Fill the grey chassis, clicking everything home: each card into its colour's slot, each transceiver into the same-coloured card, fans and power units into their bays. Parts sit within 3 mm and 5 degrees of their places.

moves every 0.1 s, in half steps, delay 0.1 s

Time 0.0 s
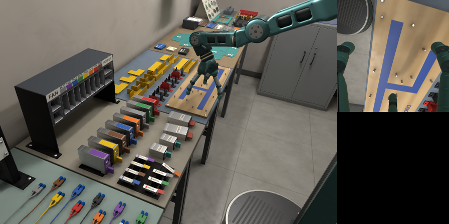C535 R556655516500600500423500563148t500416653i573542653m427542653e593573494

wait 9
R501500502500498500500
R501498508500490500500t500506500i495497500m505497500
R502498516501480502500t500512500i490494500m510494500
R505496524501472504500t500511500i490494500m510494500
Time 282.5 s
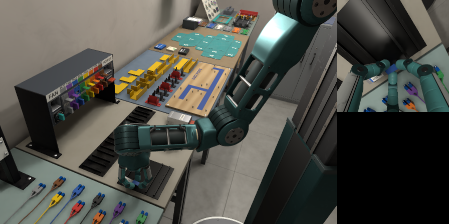C535 R488666384506600497499497400015t500484653i513507653m485508654e548606385

R500496500t500508497i495497496m509495496
R498474501t500506498i497498498m507496497
R498448505m506496498
R489430521501496502500i499499500
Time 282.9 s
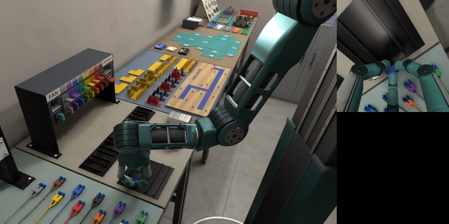C535 R488663384506600497499497400013t500486653i511507652m486508653e548606385

R476422539501494504500i498499499m506496497
R462432559
R451444574503498501500
R449452581503498501500m506495497
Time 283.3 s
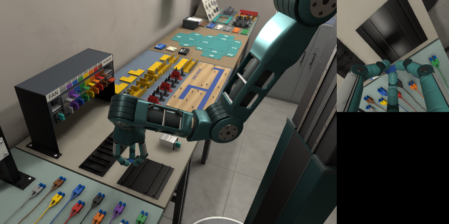C535 R482648394504600497501497400013t500486653i512507652m486508653e545605387

R449454581501496504500m506495497
R449454581501494504500m506495497
R448452579503494503500t500506498i498498499m506495497
R450452578503496503500m506495497
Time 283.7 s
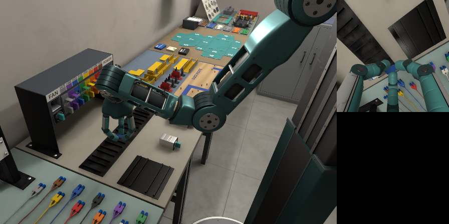C535 R471638411503600498505498400013t500486653i512507652m486508653e535601392

R450454578502496506500m506495497
R449454581502494506500m506494497
R448454579501494504500t500506497m507494497
R444458572501496504500m507494496
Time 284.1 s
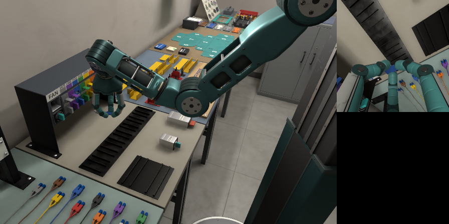C535 R461628428500600500508500400013t500486653i512507652m486508653e525594399

R439468565m507494496
R441480548503498501500i497498499m507494496
R449492530m507494496
R469498514i498498499m507494496
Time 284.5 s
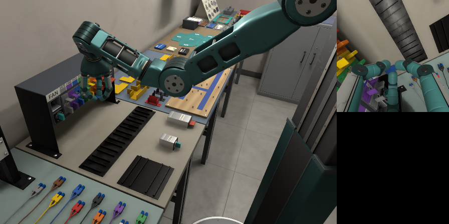C535 R449623440499600500510500401012t500486653i512507652m487508653e514583407

R491500503501500502500i498498499m507494496
Ri498498499m507494496
Ri498498499m507494496
Ri498498499m507494496
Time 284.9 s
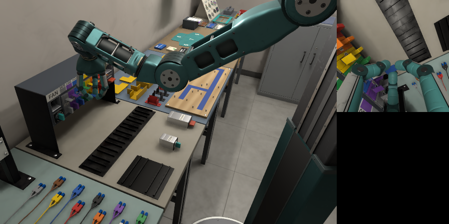C535 R446623441499600500510501401012t500486653i512507652m487508653e511580408

Ri498498499m507493496
R496500500501500502500i498498499m506493496
R494502502502498506500t500507497i498498499m506493496
R492502503i498498499m506493496
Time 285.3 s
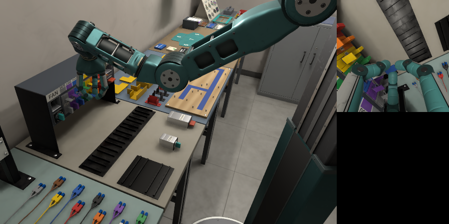C535 R446623441498600501511501401012t500486653i512507652m487508653e511580408

R492502503i498498499m506493496
R491498503i498498499m506493496
R492498503i499498499m506493496
R494498502i499498499m506493496
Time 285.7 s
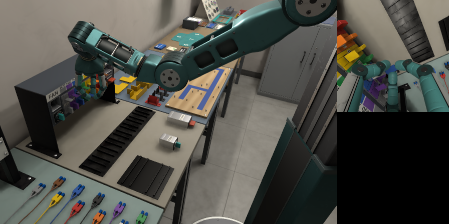C535 R444623442496600501511502401012t500486653i512507652m487508653e511580408

Ri499498499m506493496
R500498500501500502500i498498499m506493496
Ri498498499m506493496
Ri499498499m506493496
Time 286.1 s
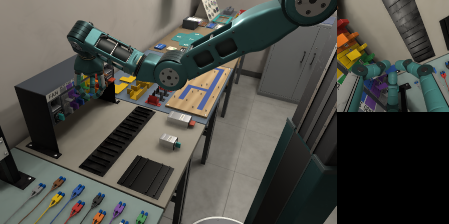C535 R444623442495600502511502401012t500486653i512507652m487508653e511579408

R498500501i499498499m506493496
R496498501499500498500i499498499m506493496
R494496502i499498499m506493496
R493498505i499498499m506493496
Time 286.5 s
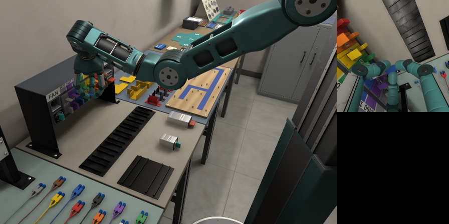C535 R443622442496600501511502401012t500486653i512507652m487508653e510579408

R489500506i499498499m506493496
R483500506i499498499m506493496
R485500506i499498500m506493497
Ri499498500m506493497
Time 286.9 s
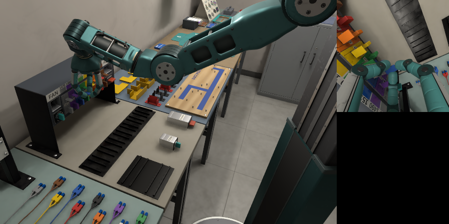C535 R441622444496600501511502401012t500486653i512507652m487508653e508576409

Ri498498499m507493496
Ri498497499m507493496
Ri498498499m507493496
Rt500503498i499499499m503497498
Rt500501500i501500500m500500501
Rt500499500m499500500
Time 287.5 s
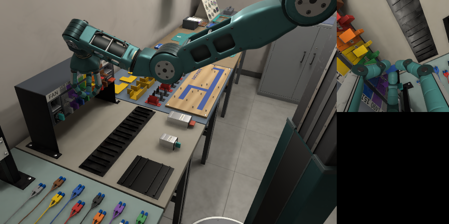C535 R440622444496600501511502401013t500486653i512507652m486508653e507575409

Rt500498500i502501500m499501500
Rt500498500i502501500m498501499
Rt500497499i503502500m498501499
Rt500497500m497502500
Rt500497500
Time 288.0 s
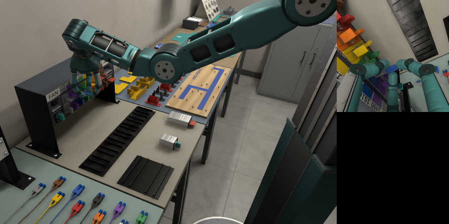C535 R440622444496600501511502401019t500483653i515508652m484509653e507575409

Rm497502500
hold
R503502497501502504500m497502500
R511502494505508509500
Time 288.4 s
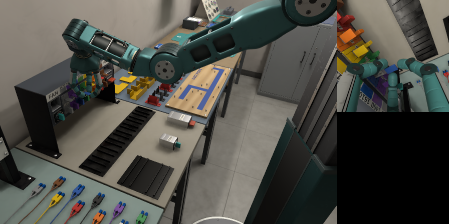C535 R440622444496600501511502401023t500480653i516509652m483510653e507575409

R521502488509514514500
R528502483513518519500m500500501
R532504482515522522500t500501500m502499500
R530504484515522522500
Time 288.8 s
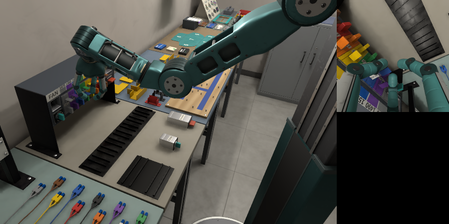C535 R444623442485598510500510401025t500480653i516509652m480511653e514583406

R527506492515522522500m502499499
R520508503517522522500
R515510512514522520500
R510508511513520519500
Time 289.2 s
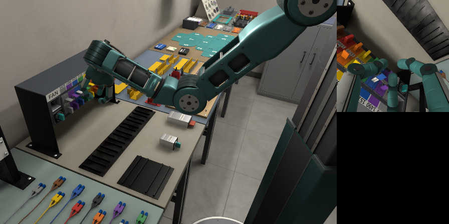C535 R449624441472593525481520404022t500481653i516509652m483510653e523593400

R503506509509514514500
R495502508505508509500
R485502510503504503500
R476502509
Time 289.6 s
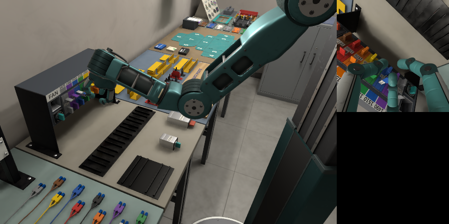C535 R449625443466588533471523407022t500481653i516509652m483510652e527595399

R471500509
R467500510
R466502511m494503503
R464502511m490506505
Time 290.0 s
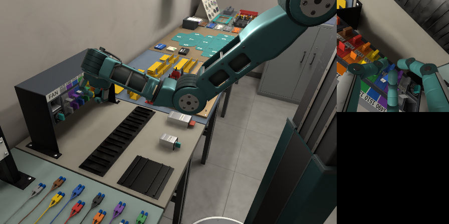C535 R444624444467588533471524407015t500481653i516509652m492505648e522592400

R464502511m486508507
R462504514m483510508
R469504509m480511509
Rm478513509
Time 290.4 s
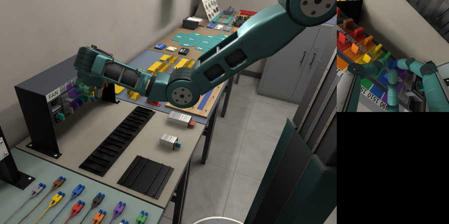C535 R439624446467588533470524407013t500481653i516509652m495503646e518588401

Rm475515511
R483506506m472516511
Rm470517511
Rm468519511
R494506500t500495499i504503500m461522510
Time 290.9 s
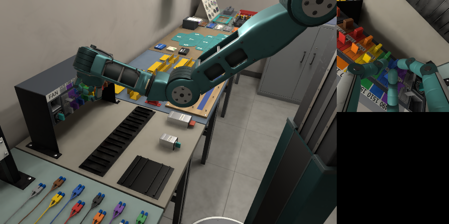C535 R440624446467588533470524408014t500481653i516509652m494504647e517587401

R518506491t500490499i509505500m453527508
R543508478t500485500i513508500m447531504
R567508467498498501500t500487500i512507500m449529498
R586514466499494496500
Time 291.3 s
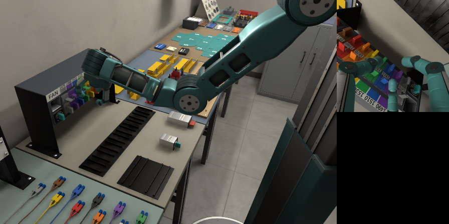C535 R447625444466588533470524408057t500468653i526515652m459524655e523593399

R598524472498490494500m483510495
R604534483495488493500m520488501
R603540491495486491500m531482502
R599544495495484491500m527484501
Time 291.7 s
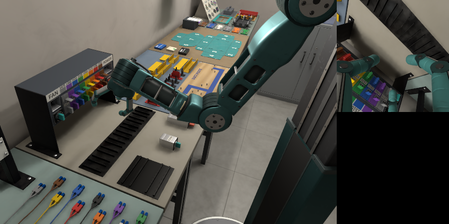C535 R467630438467590529478522405074t500463652i532518652m447531652e541603396

R597546496495484491500m515492500
R596546494495484491500
R595544492495484491500
R597544492495484491500
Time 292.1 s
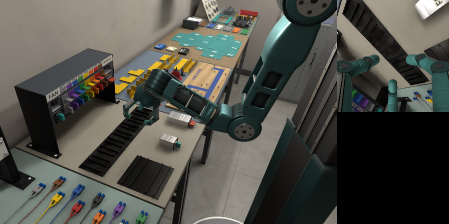C535 R488640436469593521491519402058t500463652i532518652m467519653e563609394

R598544494495484491500
R596544494495484491500
R592542496495484491500
R581538495495486493500
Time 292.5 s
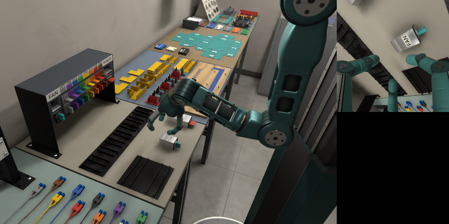C535 R508649435473595514503515401058t500463652i532518652m468519653e583610389

R564530495496490495500
R543520495499494496500
hold
R503502501
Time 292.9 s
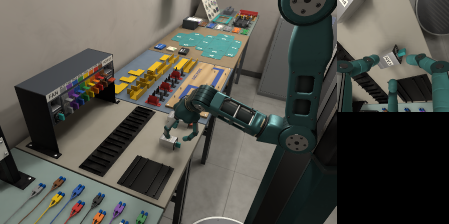C535 R520655433476596510511513401058t500463652i532518652m468519653e595607382

hold
hold
R500514500
R502528499499502498500
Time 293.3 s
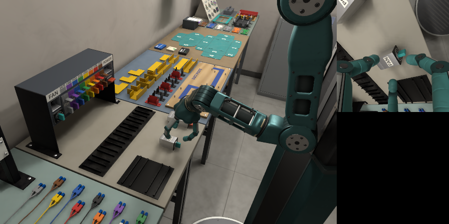C535 R520655434476596510511513401058t500463652i532518652m468519653e596607382

R502536499
R500538500
R500538500
R500534500
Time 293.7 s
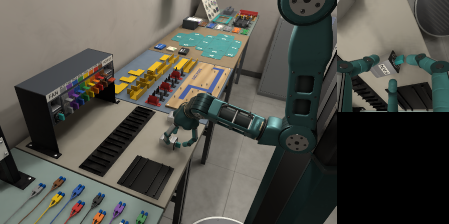C535 R521663433477597510510513401058t500463652i532518652m468519653e596607382

R499520498
hold
R500500500
hold
Rt500502500i498499500m503499500
Rt500505500i496498500m504497500
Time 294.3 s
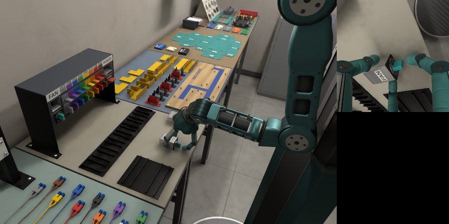C535 R521666433477597510510513401058t500463652i532518652m468519653e596607383

Rm504497500
Rt500505500i496498500m504497500
Rt500504500i496498500m504497500
Rt500504500i496498500m504497500
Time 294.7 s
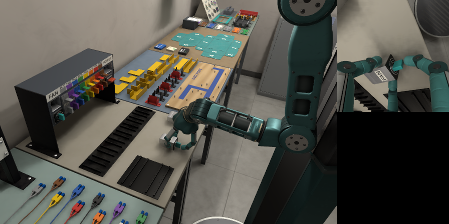C535 R520666433477597510510513401046t500469652i528516652m473516653e596607383

Rt500504500i496498500m504497500
Rt500499500i496498500m501500500
Rt500509497i489493496m512493495
Rt500520492i477487488m524486487
R500496500t500527486i470483480m533481479
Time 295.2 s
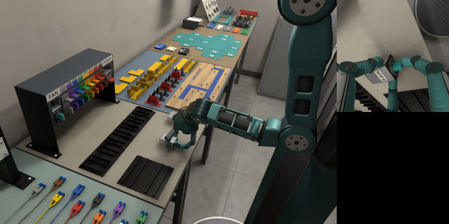C535 R521666433477597510510513401040t500471652i523514652m476514653e595607383

R498472501t500526487i471483482m531482480
R494446500i473484483m531482480
R474430493
R450426486
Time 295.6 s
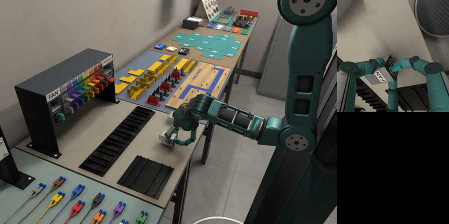C535 R520661433476597510510513401035t500473652i521512651m477513652e595607383

R425436481500498500500
R408450476
R403458474
R403458474
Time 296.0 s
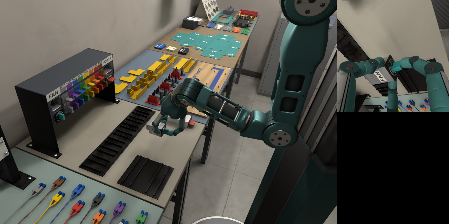C535 R506648430476597510511513401035t500473652i521512651m477513652e583610390

R404458476500498500500
R404456476m531481481
R405458473m530481481
R403458474499498503500m530481480
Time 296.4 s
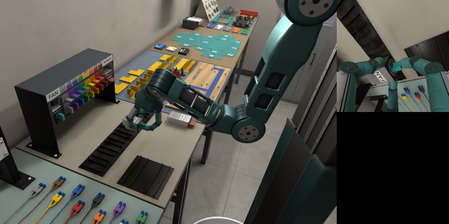C535 R485639425477597510511513402035t500473652i521512651m477513652e562609394

R404458476m530480480
R404458476m530480481
R406458475500498500500m530480481
R404458476i473484484m530480480
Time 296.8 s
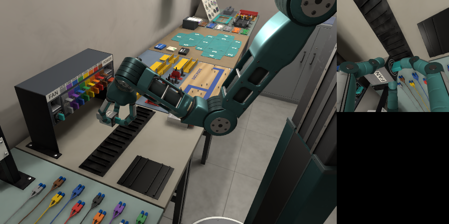C535 R465630420476597510512513402035t500473652i521512651m477513652e541604394

R404462482m530480480
R407468492m530480480
R422480503m530480481
R443490513m530480480
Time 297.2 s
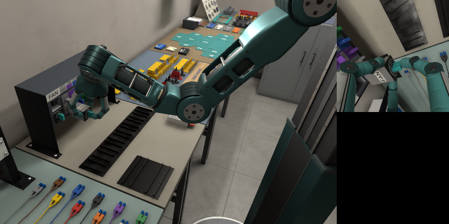C535 R445622416476597510513513402035t500473652i521512651m477513652e522593393

R470498511m530480480
R489498506m530479480
R500498500m530479480
Rm530479480
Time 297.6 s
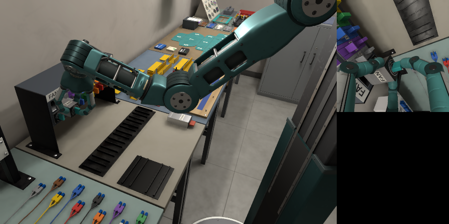C535 R437621418476597509513513402035t500473652i521512651m477513652e516587394

Ri474484484m530479480
Rm529479480
R492502503m529479480
R479502508m529479480
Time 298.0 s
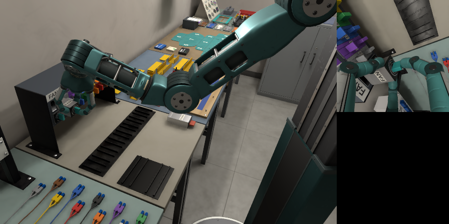C535 R437621418476597509513513402035t500473652i521512651m477513652e516587394

R472500510m529479480
R471500513m529479480
R469500514m529478480
R465498515500500500500m529478480
